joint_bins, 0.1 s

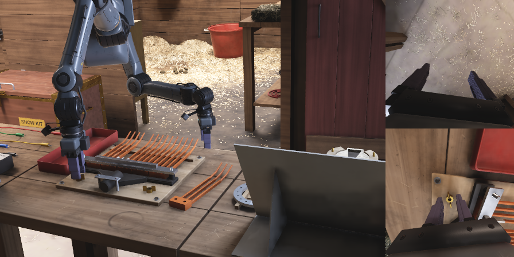R joints 7 126 -114 104 14 23 95, -85 -690 892, 0 0 -100, 24 97 0, 32. L joints 10 -9 -41 81 -5 -94 47, 385 -72 699, 0 0 -100, 0 100 0, 94. Torso joints 396. Base. Camera 143 -2182 1561, 8 93 -35, 99 -11 -6

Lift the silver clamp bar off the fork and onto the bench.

126 135 131 131 127 132 128 87 128 128 128 128 128 128 128 255 128 128 128 128
